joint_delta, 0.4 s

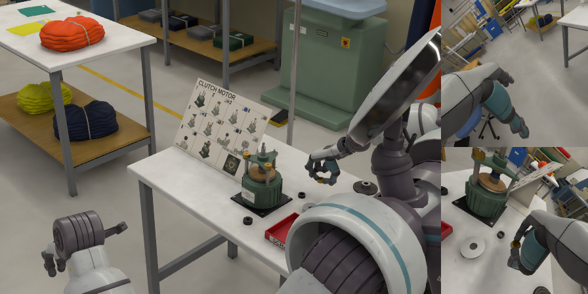R joints 88 83 -88 102 60 -34 34, 654 -551 829, -1 -1 -100, 100 1 -1, 7, tips 25 38 133, 27 77 135, 9 55 79. L joints 40 39 11 121 41 -99 11, 635 436 1001, 0 0 -100, -100 0 0, 119, tips 21 13 152, 30 -130 154, 6 -130 154. Torso joints 468. Base. Camera -319 856 1924, 63 -60 -49, -69 -73 0

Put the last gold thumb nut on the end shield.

R551531567523662414316493t501509497i501491496m500500500 L500500499499500500500500 B500500500
